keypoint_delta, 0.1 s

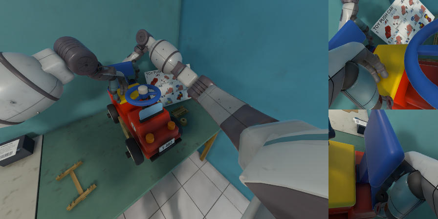R -219 334 692, 1 100 -7, -99 0 -13, 16, tips 21 32 153, 24 83 155, 9 55 88. L -220 316 466, 1 100 2, -14 3 -99, 43, tips 21 -26 153, 34 -89 155, 8 -90 155. Base. Head -36 41. Camera 1415, 0 66 75, 100 0 0

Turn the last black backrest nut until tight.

R499501501506500501497500500t489500500i510499500m500500500 L500511503497498489498502498t500500500i500499500m501498501 B500500500
